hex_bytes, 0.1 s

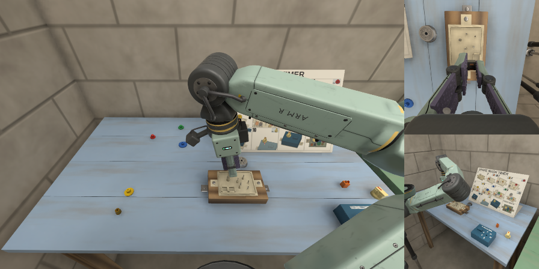R 78 353 276, 24 97 1, 0 1 -100, 13. Base. Camera 477, 0 65 76, 100 0 0

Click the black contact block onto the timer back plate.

7EA81587B800800800FF3800800800
